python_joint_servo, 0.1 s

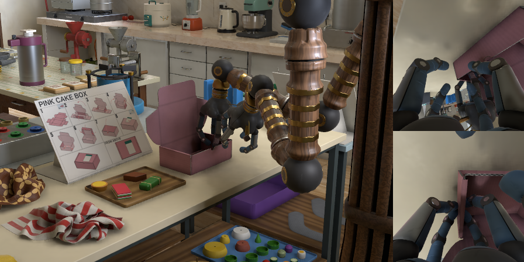R joints -8 18 -3 95 5 -108 -34, 663 -116 47, 6 8 -99, 68 73 10, 15, tips 0 -13 175, 24 0 175, 1 22 175, -11 -1 175. L joints -14 -6 -24 123 -11 -82 -58, 531 -73 97, 54 -23 -81, 12 97 -20, 70, tips 0 45 179, 45 0 179, 0 -45 178, -45 0 179. Torso joints 443. Base. Camera -674 1507 734, 63 -72 -29, -75 -66 0
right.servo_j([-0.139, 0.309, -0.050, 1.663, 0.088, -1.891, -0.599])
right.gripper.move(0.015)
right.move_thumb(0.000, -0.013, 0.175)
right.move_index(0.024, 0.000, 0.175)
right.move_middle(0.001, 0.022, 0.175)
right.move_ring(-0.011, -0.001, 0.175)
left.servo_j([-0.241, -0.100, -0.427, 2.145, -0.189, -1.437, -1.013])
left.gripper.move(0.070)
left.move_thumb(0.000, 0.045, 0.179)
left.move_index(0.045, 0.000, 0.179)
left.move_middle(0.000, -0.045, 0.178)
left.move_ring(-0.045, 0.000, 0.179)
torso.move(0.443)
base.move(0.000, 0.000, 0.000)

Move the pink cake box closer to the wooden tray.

right.servo_j([-0.139, 0.308, -0.050, 1.665, 0.089, -1.892, -0.599])
right.gripper.move(0.001)
right.move_thumb(0.000, -0.011, 0.174)
right.move_index(0.021, -0.001, 0.173)
right.move_middle(-0.001, 0.016, 0.172)
right.move_ring(-0.004, 0.001, 0.171)
left.servo_j([-0.265, -0.053, -0.457, 2.072, -0.194, -1.410, -0.952])
left.move_thumb(0.000, 0.046, 0.179)
left.move_index(0.044, 0.000, 0.178)
left.move_ring(-0.045, 0.000, 0.178)
